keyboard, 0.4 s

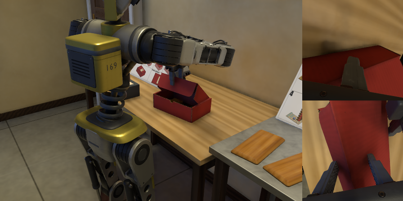R 120 494 1300, 4 100 4, 69 -6 72, 56. L 188 589 1400, 36 82 -45, 51 -57 -65, 0. Base. Camera 1461, -1 42 91, 100 1 0

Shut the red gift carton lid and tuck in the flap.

R> a6 f24 s7 i10 l10 x1
